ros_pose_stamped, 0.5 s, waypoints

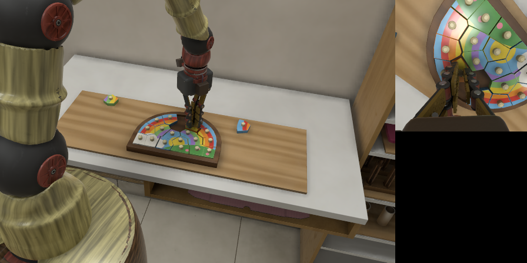R 568 -56 56, 0 0 -100, -85 53 0, 8. Base. Camera -235 -397 792, 69 28 -67, 42 -91 5
pose: {position: {x: 0.5685, y: -0.0556, z: 0.0557}, orientation: {x: 0.485, y: -0.874, z: -0.001, w: 0.001}}
gripper: {position: 0.0084}
base: {forward: 0.0000, left: 0.0000, turn_left: 0.000}

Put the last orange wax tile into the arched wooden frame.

pose: {position: {x: 0.5679, y: -0.0598, z: 0.0538}, orientation: {x: 0.485, y: -0.874, z: 0.000, w: 0.005}}
gripper: {position: 0.0185}
base: {forward: 0.0000, left: -0.0002, turn_left: 0.000}
